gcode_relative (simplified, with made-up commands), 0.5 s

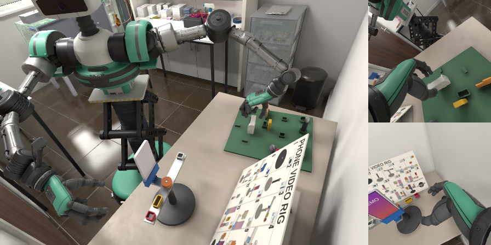R 610 164 212, -31 70 -64, 92 40 -1, 72, tips 14 3 124, 24 90 126, 6 91 125, -10 40 66, -21 39 60. L 178 646 106, 9 -3 -100, 28 96 -1, 42, tips 15 -18 125, 23 -75 125, 6 -75 125, -10 -40 66, -22 -39 59. Base. Camera 869 475 721, -72 -14 -68, -7 99 -12

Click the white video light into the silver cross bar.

T2 G91 G1 X2.2 Y0.0 Z-20.2 A0.3 B0.6 C0.0 S32.3
T2 M100 (thumb) 0.0 -4.6 0.2
T2 M100 (index) 0.0 4.2 0.0
T2 M100 (middle) 0.0 5.4 0.0
